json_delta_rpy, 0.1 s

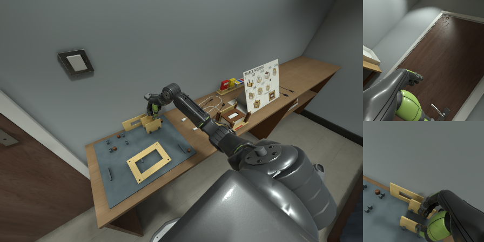R 595 -268 137, 3 32 -95, 100 -10 -1, 19, tips 15 30 124, 24 64 126, 6 64 126, -10 40 66, -22 39 60. L 255 437 388, 90 -44 0, -42 -85 -33, 96, tips 15 12 123, 21 -106 124, 4 -106 125, -13 -107 122, -28 -104 102. Base. Head -40 45. Camera 82 -52 633, 54 -45 -71, -64 -77 0

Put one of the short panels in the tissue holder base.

{"right": {"position": {"x": 0.9, "y": 2.4, "z": -5.1}, "rotation": {"roll": 0.1, "pitch": -0.1, "yaw": 0.1}}}
